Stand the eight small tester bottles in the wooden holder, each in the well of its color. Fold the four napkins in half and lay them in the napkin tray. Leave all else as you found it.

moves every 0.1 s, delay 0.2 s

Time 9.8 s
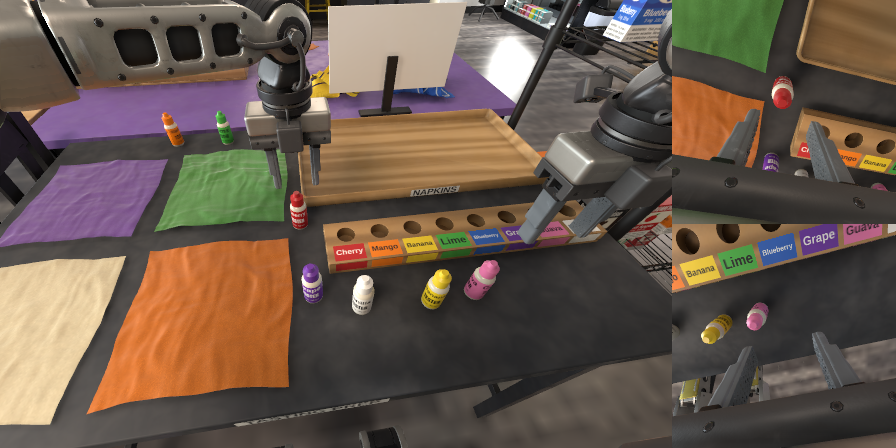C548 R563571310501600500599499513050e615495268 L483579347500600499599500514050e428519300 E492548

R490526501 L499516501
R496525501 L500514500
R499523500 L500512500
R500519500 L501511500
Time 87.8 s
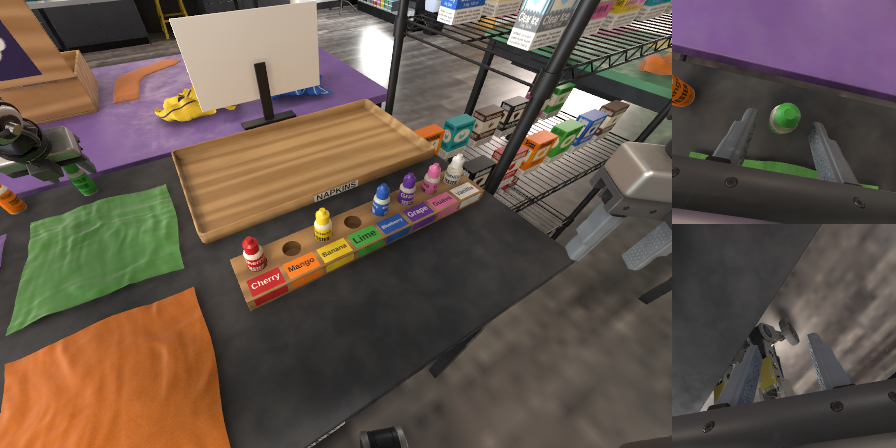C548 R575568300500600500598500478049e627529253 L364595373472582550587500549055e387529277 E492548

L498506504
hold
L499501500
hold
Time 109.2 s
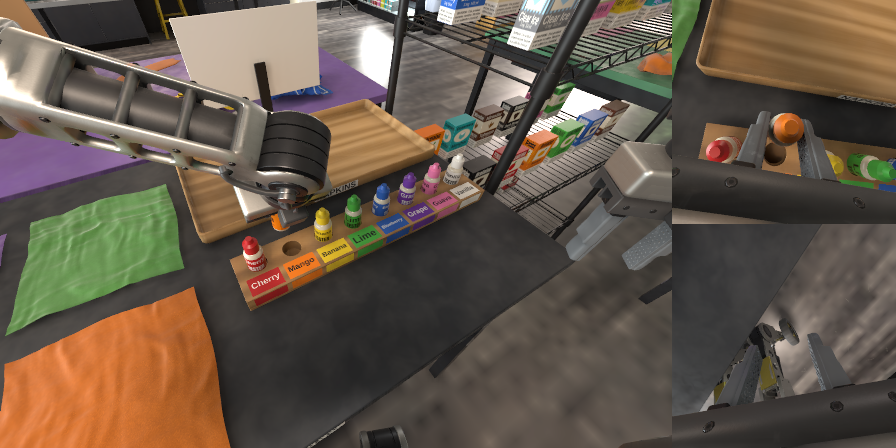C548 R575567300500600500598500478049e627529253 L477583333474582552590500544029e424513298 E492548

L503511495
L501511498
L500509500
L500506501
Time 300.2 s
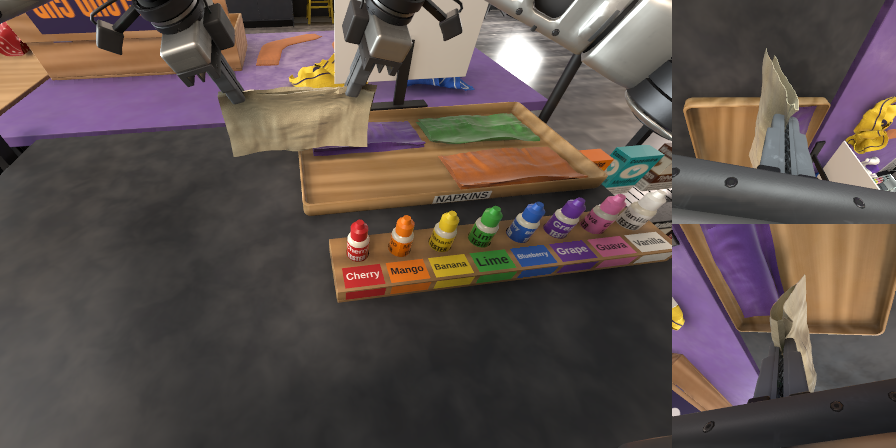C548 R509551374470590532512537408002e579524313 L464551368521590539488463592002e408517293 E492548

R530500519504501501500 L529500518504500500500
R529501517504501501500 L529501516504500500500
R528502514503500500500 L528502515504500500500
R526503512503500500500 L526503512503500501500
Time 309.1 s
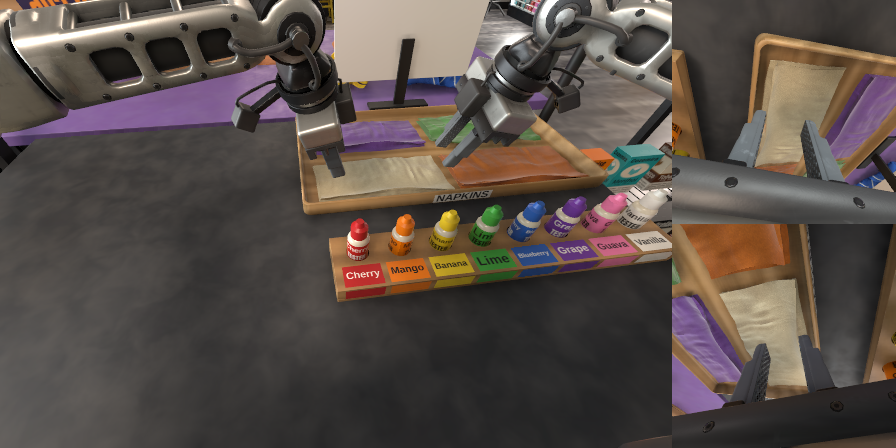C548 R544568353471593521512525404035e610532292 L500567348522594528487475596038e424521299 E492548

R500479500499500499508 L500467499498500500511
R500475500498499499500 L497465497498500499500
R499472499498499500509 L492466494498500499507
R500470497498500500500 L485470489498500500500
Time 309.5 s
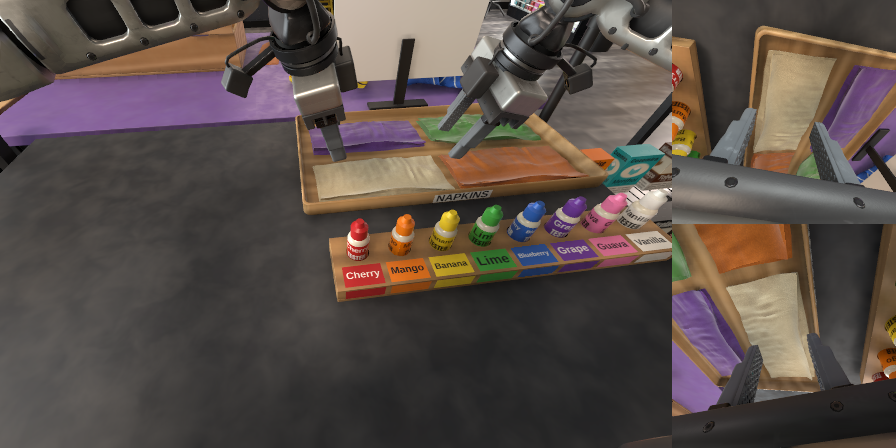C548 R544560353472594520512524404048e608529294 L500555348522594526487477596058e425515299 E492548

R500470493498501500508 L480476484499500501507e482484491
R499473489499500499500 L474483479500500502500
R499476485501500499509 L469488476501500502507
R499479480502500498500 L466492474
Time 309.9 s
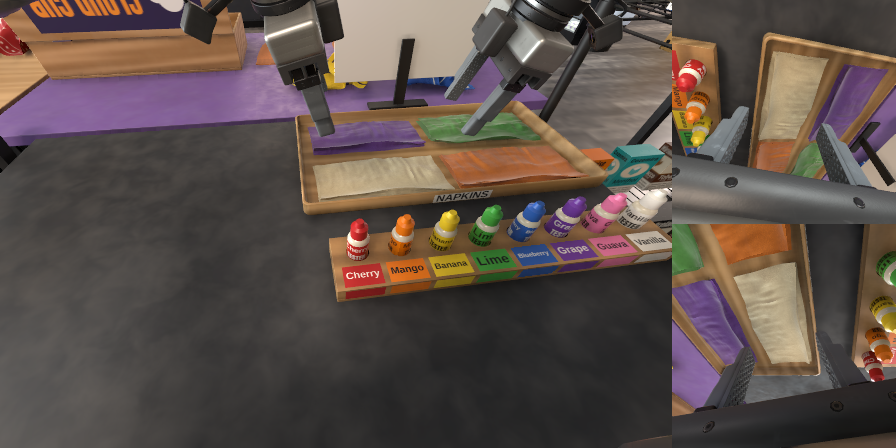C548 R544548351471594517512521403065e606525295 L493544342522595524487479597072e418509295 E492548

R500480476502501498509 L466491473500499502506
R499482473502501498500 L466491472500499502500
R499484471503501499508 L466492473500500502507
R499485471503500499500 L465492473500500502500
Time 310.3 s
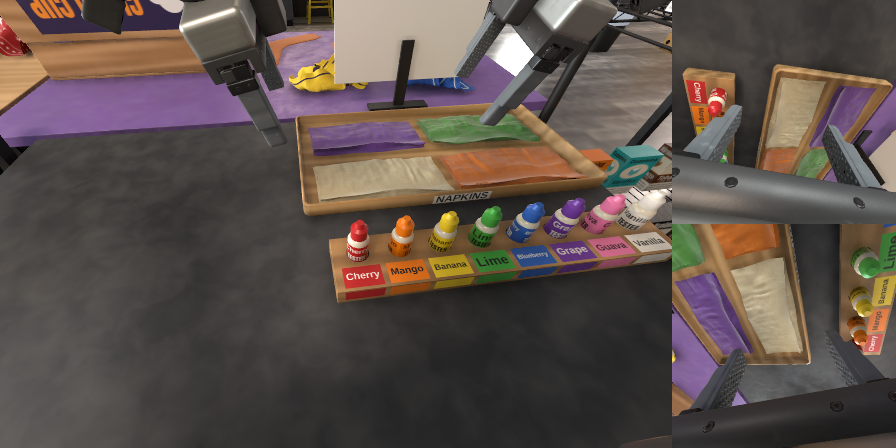C548 R544539343474594520512524404083e609522292 L478540331520595525487477596085e403508287 E492548

R499486472502500499507 L466492473501500502506
R500488474501500498500 L466492473
R500489477502500498505 L467492474500500502505
R499489480 L470492477500499502500
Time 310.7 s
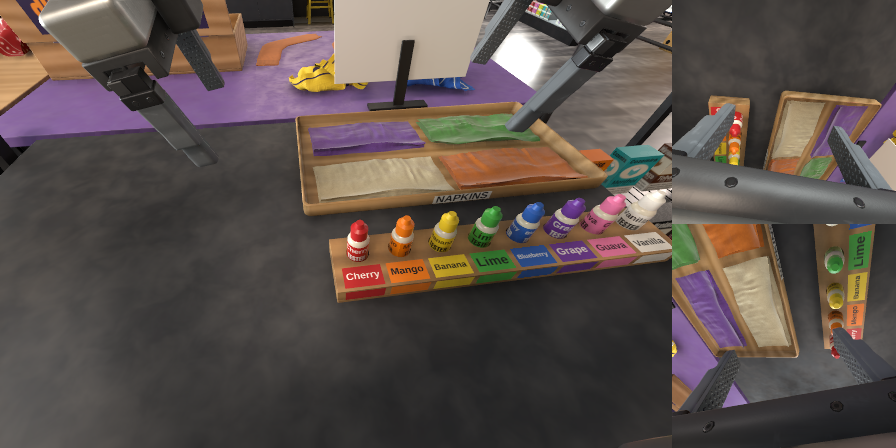C548 R543533330476594524512527405098e611519289 L464536320518595527488475596098e390509277 E492548

R499490482501501499503 L474493479500499502504
R499492484501501499500 L477495482
R500493486501500499503 L480496485500500501500
R500495489 L484496488
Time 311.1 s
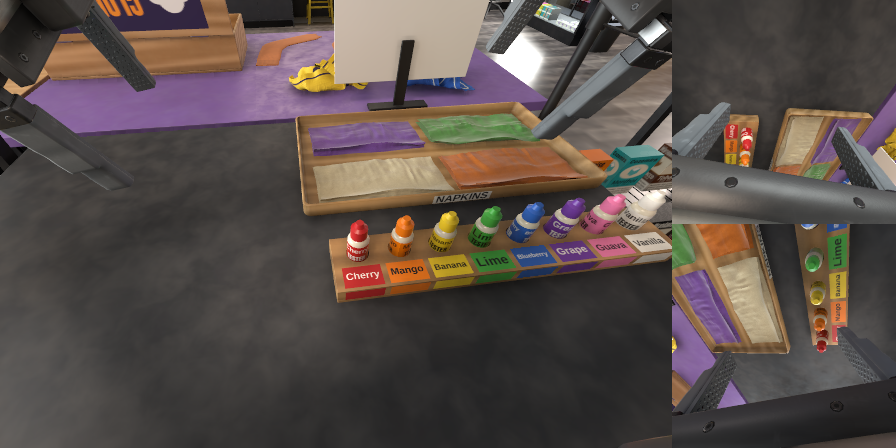C548 R543529322478594526512529405106e612517288 L451533310515595528487474596107e382510267 E492548

R500496492501500500500 L487497490500500501503
R500497494 L491498493
R500498496 L495498496
L498499498
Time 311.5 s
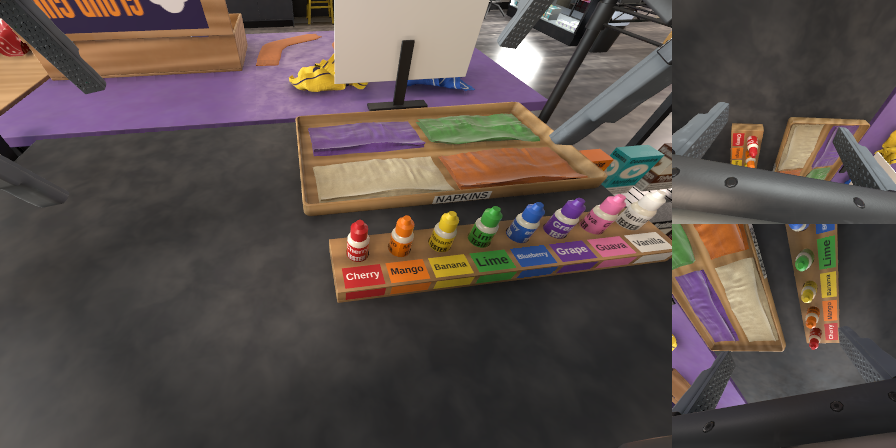C548 R543527318479594528512531406109e612516287 L445532305514595528488474596110e379512261 E492548

hold
hold
hold
R500500500
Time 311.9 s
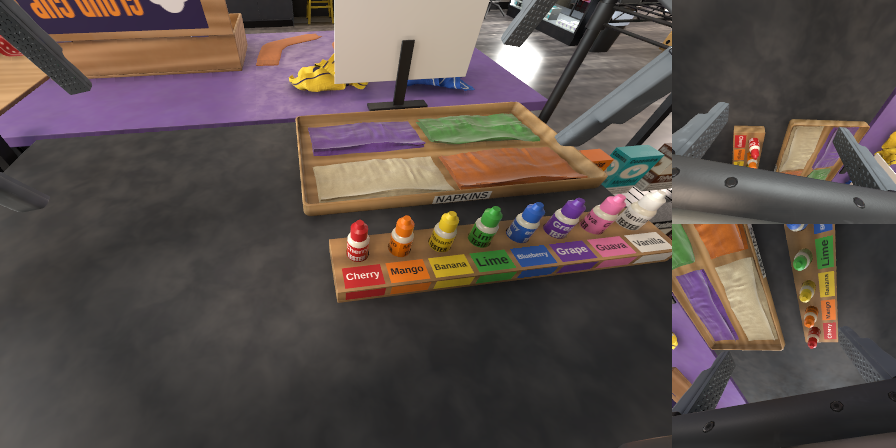C548 R543526317479594528512531406109e612516287 L444531304514595528488474596110e379512260 E492548

hold
hold
hold
hold
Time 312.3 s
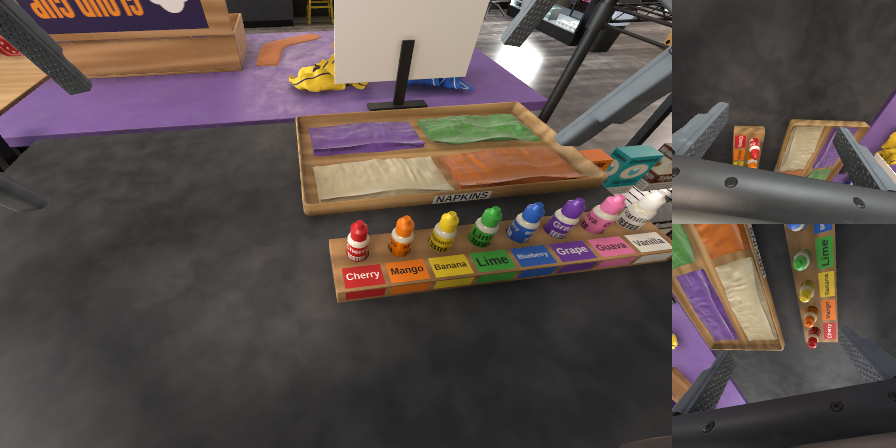C548 R543526317479594528512531406109e612516287 L444531304514595528488474596110e379512261 E492548

hold
hold
hold
hold
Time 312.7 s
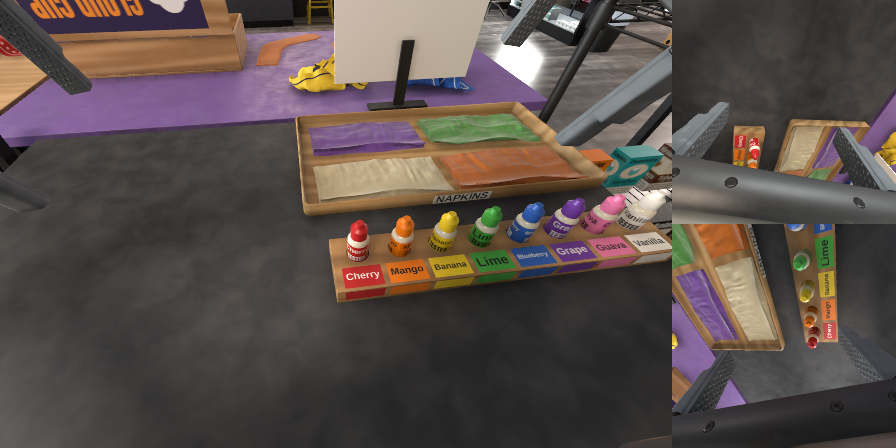C548 R543526317479594528512531406109e612516287 L444531304514595528488474596110e379512261 E492548

done
